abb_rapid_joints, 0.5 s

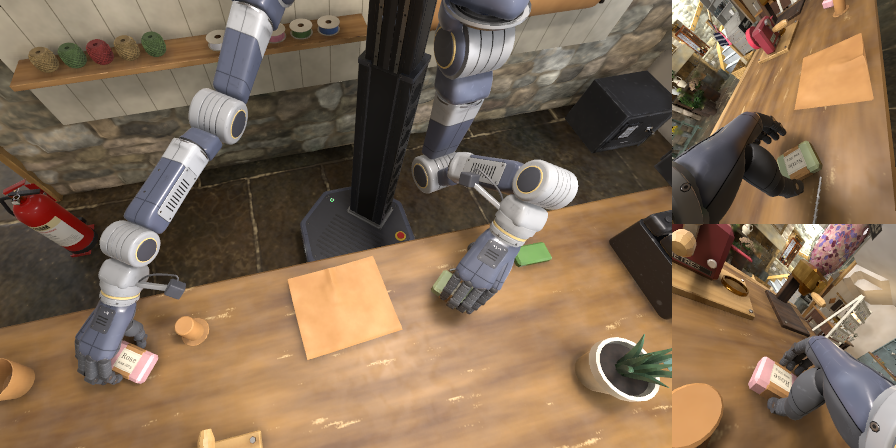R joints -7 63 -9 20 10 -28 -3, 799 -74 927, 30 6 -95, 93 19 31, 51, tips 14 12 124, 21 77 125, 4 78 125, -13 77 122, -28 74 109. L joints 50 11 5 120 33 -108 -44, 340 388 969, 0 0 -100, -100 10 0, 75, tips 15 -2 125, 21 -92 125, 4 -92 125, -12 -92 121, -28 -94 108. Torso joints 642. Camera 660 306 1608, -41 -26 -87, -53 85 0
T_ROB_R: MoveAbsJ [-7.2,63.0,-8.5,20.0,10.5,-27.9,-3.2], vmax, fine, tool0;
T_ROB_R: g_MoveTo 51.0;
T_ROB_R: Set_thumb [14.2,11.5,124.5];
T_ROB_R: Set_index [20.5,77.3,125.4];
T_ROB_R: Set_middle [4.3,77.8,125.5];
T_ROB_R: Set_ring [-12.6,76.5,121.5];
T_ROB_R: Set_little [-27.8,73.6,108.9];
T_ROB_L: MoveAbsJ [50.1,11.3,4.8,120.1,32.8,-108.0,-43.8], vmax, fine, tool0;
T_ROB_L: g_MoveTo 74.8;
T_ROB_L: Set_thumb [15.0,-2.0,124.6];
T_ROB_L: Set_index [21.3,-91.5,125.3];
T_ROB_L: Set_middle [3.9,-92.0,125.3];
T_ROB_L: Set_ring [-12.4,-92.3,121.4];
T_ROB_L: Set_little [-27.7,-93.8,107.5];
Set_torso [641.8];

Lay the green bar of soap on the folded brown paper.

T_ROB_R: MoveAbsJ [-7.2,63.0,-8.5,19.9,10.6,-27.7,-3.3], vmax, fine, tool0;
T_ROB_R: g_MoveTo 36.0;
T_ROB_R: Set_thumb [13.8,39.6,119.5];
T_ROB_R: Set_index [21.0,61.8,122.6];
T_ROB_R: Set_middle [4.1,68.2,123.4];
T_ROB_R: Set_ring [-12.3,72.7,121.0];
T_ROB_R: Set_little [-27.8,73.4,108.9];
T_ROB_L: MoveAbsJ [49.9,5.9,4.8,116.7,32.1,-101.0,-49.2], vmax, fine, tool0;
T_ROB_L: g_MoveTo 74.4;
T_ROB_L: Set_thumb [15.1,-2.1,124.7];
T_ROB_L: Set_index [21.3,-91.7,125.3];
T_ROB_L: Set_middle [3.9,-91.3,125.1];
T_ROB_L: Set_ring [-12.3,-92.2,121.2];
T_ROB_L: Set_little [-27.6,-93.2,107.7];
